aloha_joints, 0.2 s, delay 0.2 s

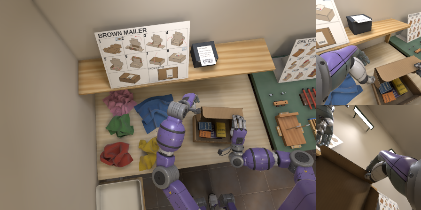R joints 88 30 -98 108 -60 -98 100, 578 -69 237, 97 -16 -17, 17 -3 99, 0, tips 15 42 123, 21 55 126, 4 55 126, -13 55 122. L joints 102 31 -44 68 77 -79 26, 655 125 277, -21 -48 -85, -97 22 12, 47, tips 15 -16 124, 21 -78 125, 4 -79 125, -13 -79 122. Torso joints 391. Base. Camera 375 358 1216, 32 -3 -95, -13 -99 -1
[1.782, 0.538, -0.759, 1.186, 1.348, -1.385, 0.449, 0.49, 0.015, -0.016, 0.124, 0.021, -0.078, 0.125, 0.004, -0.079, 0.125, -0.013, -0.079, 0.122, 1.541, 0.523, -1.703, 1.889, -1.040, -1.716, 1.738, 0.00, 0.015, 0.042, 0.123, 0.021, 0.055, 0.126, 0.004, 0.055, 0.126, -0.013, 0.055, 0.122, 0.391, 0.000, 0.000, 0.000]

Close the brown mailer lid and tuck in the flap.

[1.936, 0.392, -0.966, 1.165, 1.179, -1.500, 0.550, 0.49, 0.015, -0.016, 0.124, 0.021, -0.079, 0.125, 0.004, -0.079, 0.125, -0.013, -0.079, 0.122, 1.456, 0.458, -1.722, 1.631, -1.282, -1.737, 1.892, 0.00, 0.018, 0.061, 0.116, 0.020, 0.041, 0.120, 0.004, 0.047, 0.123, -0.012, 0.054, 0.121, 0.391, 0.000, 0.000, 0.000]
